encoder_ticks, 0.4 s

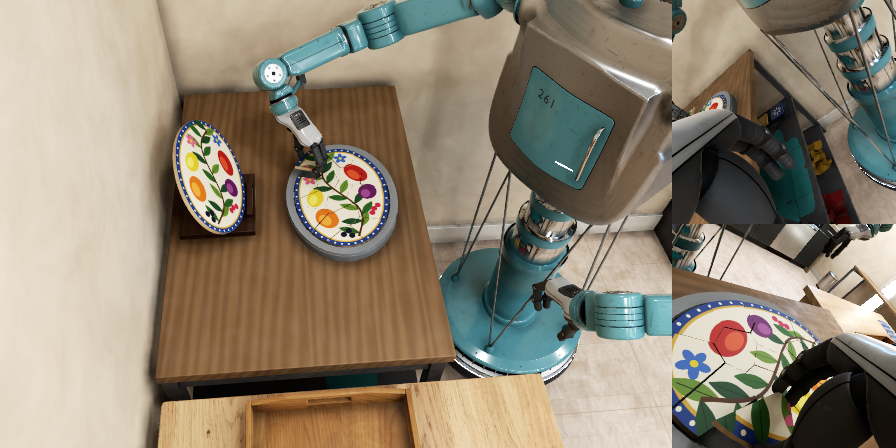R joints 49 47 -38 54 98 -90 -102, 470 -383 69, 0 6 -100, -8 100 6, 48, tips 15 14 124, 24 78 126, 7 77 125. L joints 62 67 -76 108 109 -66 -78, 358 252 118, 0 0 -100, 29 96 0, 52, tips 15 -13 124, 24 -80 126, 6 -80 126. Torso joints 335. Base. Camera 1029 468 1107, -38 -50 -78, -81 59 2
2604,2582,1614,2664,3159,1020,888,48,15,14,124,24,78,126,7,77,125,2757,2806,1184,3276,3291,1301,1165,52,15,-13,124,24,-80,126,6,-80,126,335,0,0,2048

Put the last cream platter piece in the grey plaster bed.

2639,2542,1587,2584,3129,979,782,33,14,25,123,24,73,125,6,71,124,2757,2806,1184,3275,3291,1301,1165,53,15,-13,124,24,-80,126,6,-81,126,335,0,0,2048
